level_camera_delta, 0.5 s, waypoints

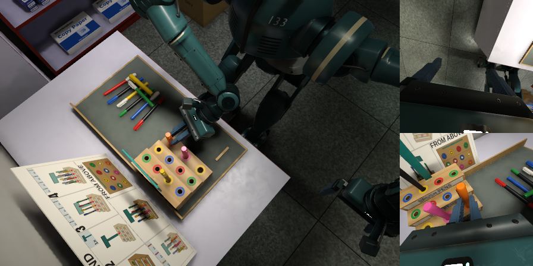R -93 735 256, -75 57 -35, -43 -1 90, 14. L 329 636 44, 0 100 0, -72 0 69, 110. Base. Camera 824, -2 94 35, 100 2 0

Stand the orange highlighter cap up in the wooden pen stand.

R500500500500500500515 L500500500 B500500500
